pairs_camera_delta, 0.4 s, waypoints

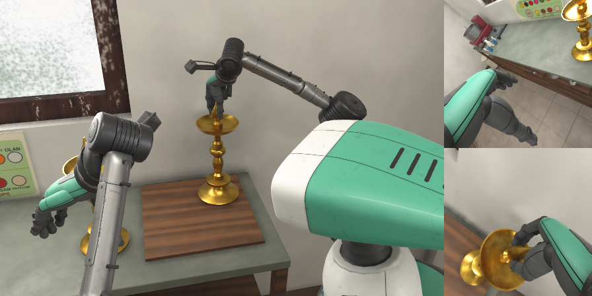R -17 -104 1152, 1 87 49, -30 -47 83, 25, tips 9 26 124, 24 64 125, 7 69 125, -10 42 57, -22 41 51. L -217 132 639, 1 87 50, 94 17 -31, 96, tips 15 12 123, 21 -106 124, 4 -106 125, -13 -107 122, -28 -104 102. Base. Camera 1568, -1 -87 -50

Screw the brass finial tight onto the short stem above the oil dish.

R: position x=+1 y=-1 z=+0 rotation rx=+0.0 ry=+2.6 rz=+1.4 grip=-15 thumb thumb_x=+17 thumb_y=+32 thumb_z=-12 index index_x=-3 index_y=-14 index_z=-5 middle middle_x=-1 middle_y=-17 middle_z=-7 ring ring_x=+0 ring_y=+1 ring_z=-1 little little_x=+1 little_y=+0 little_z=+0 | L: position x=+1 y=+0 z=+0
